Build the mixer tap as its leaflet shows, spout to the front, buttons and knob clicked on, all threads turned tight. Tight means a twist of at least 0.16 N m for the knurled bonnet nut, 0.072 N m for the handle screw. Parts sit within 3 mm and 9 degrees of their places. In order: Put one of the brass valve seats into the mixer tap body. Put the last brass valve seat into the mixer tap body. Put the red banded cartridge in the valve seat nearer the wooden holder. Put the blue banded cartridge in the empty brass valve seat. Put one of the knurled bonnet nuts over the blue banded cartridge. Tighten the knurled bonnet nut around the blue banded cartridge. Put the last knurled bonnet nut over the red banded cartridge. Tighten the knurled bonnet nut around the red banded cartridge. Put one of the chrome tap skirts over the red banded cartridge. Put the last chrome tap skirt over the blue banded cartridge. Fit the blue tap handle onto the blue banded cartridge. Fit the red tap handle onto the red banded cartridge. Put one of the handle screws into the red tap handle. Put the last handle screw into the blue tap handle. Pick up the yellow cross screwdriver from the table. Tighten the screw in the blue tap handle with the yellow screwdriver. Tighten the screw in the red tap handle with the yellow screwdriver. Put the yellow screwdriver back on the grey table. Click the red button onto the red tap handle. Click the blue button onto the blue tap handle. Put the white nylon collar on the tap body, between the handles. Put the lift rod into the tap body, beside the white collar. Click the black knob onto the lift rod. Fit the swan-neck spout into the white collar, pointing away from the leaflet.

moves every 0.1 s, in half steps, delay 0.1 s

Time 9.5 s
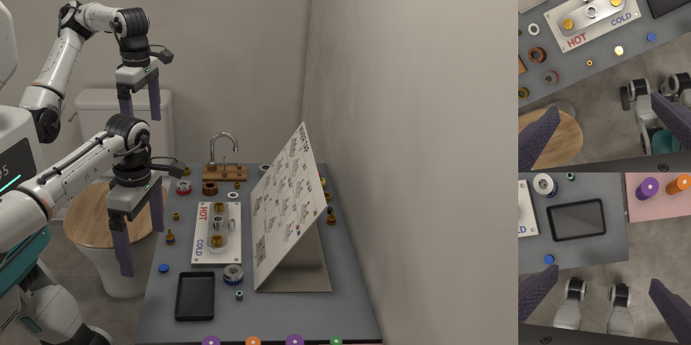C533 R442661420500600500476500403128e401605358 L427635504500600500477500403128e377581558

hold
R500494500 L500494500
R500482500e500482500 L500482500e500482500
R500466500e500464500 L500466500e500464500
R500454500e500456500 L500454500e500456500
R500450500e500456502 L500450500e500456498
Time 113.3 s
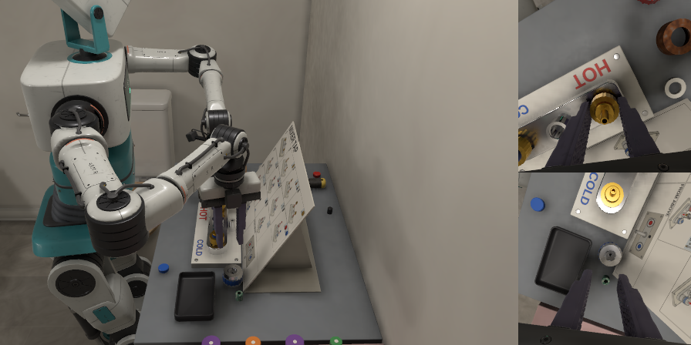C533 R484678447500600500596500529036e445612383 L473699514500600500540500592038e456616585

L500500500498614500500
L500500500498612500500
L500500500498612500500
L500500500498614500500
L502500500498614500500e500488502
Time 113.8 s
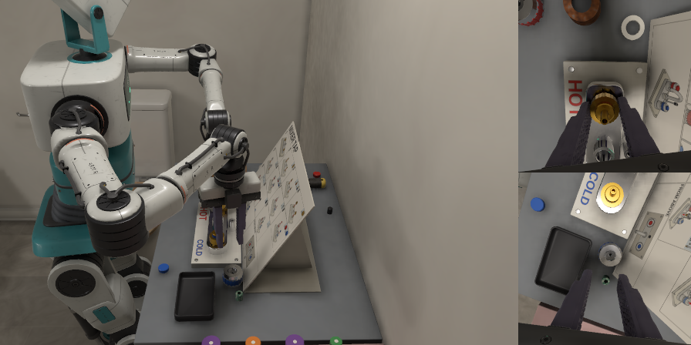C533 R484678447500600500596500529036e445612383 L473699514500600500600500510038e456615585

L502500500500612500500
L502500500500612500500
L502500500500612500500
L502500500500612500500
L502500500498614500500
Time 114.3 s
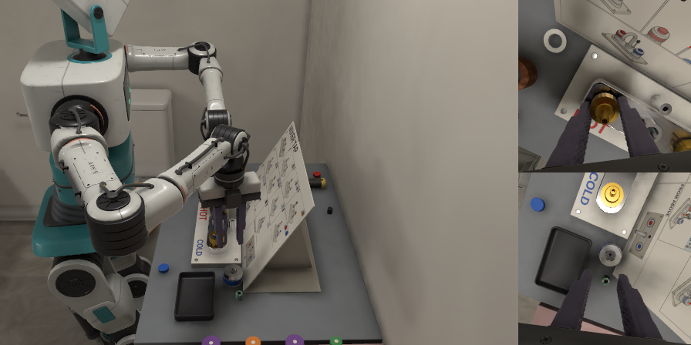C533 R484678447500600500596500529036e445612383 L472699514500600500557500418038e456613585

L502500500498614500500
L502500500498612498500
L502500500498612498500
L502500500498614500500
L502500500498614500500
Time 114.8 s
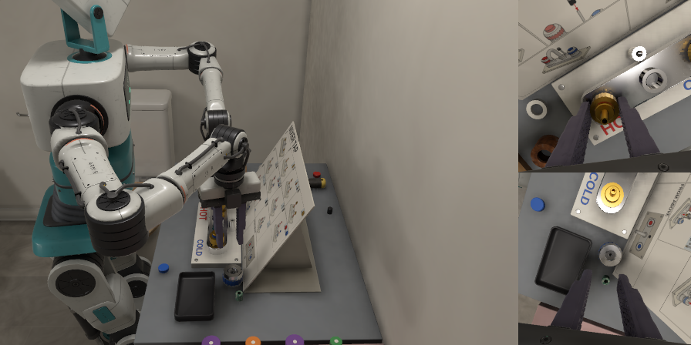C533 R484678447500600500596500529036e445612383 L472699514500600500456500410038e456613585

L502500500498604500510
L502500500498564500500
L502500498498524500500
hold
L500500500
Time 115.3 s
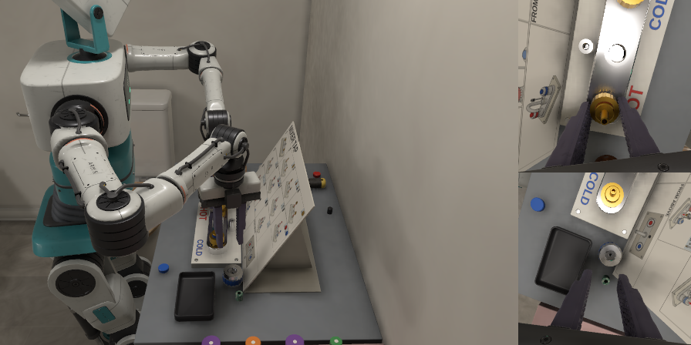C533 R484678447500600500596500529036e445612383 L473699514500600500407500462047e456613585

hold
hold
hold
L500500500500452500500
L500500500500406500500e500498500
